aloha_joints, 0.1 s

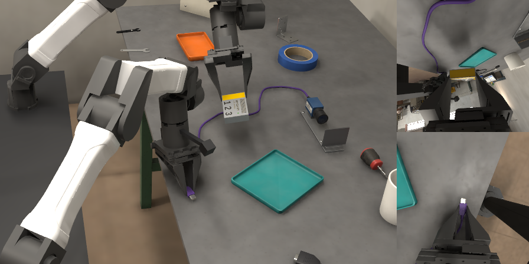R joints 51 60 55 74 103 -52, 389 -11 815, 7 -26 -96, -97 -23 0, 14. L joints 1 46 61 72 43 -106, 535 191 908, -1 -74 -68, 96 -21 21, 54. Camera 128 -989 1716, 22 77 -59, 97 -23 6
[0.026, 0.809, 1.058, 1.262, 0.744, -1.843, 0.72, 0.883, 1.056, 0.954, 1.297, 1.790, -0.906, 0.19]

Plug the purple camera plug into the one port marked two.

[0.026, 0.809, 1.058, 1.262, 0.744, -1.843, 0.59, 0.892, 1.018, 0.959, 1.320, 1.809, -0.940, 0.13]
